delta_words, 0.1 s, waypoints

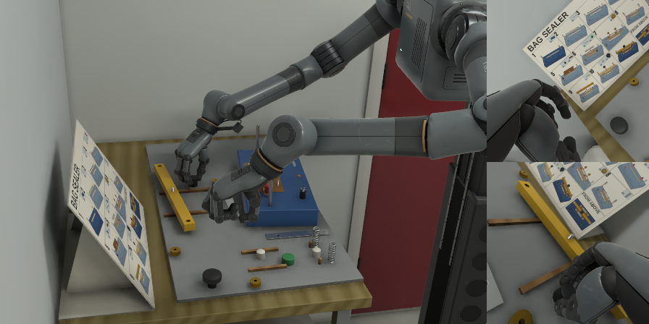R -115 805 1545, 0 100 0, -75 0 -66, 18, tips 17 29 123, 25 64 125, 6 63 124, -13 40 60. L -3 632 1029, 1 100 0, 100 -1 4, 14, tips 17 -25 107, 26 -67 109, 6 -43 75, -13 -40 66. Base. Camera 840, 1 44 90, 100 -3 0

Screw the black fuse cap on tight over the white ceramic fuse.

R right 6 up 18 near 3 cw 1 close 15t501510498i500494499m500495498r500500498 L right 0 open 1t500501500i500501500m500500498r500500500 B500500500
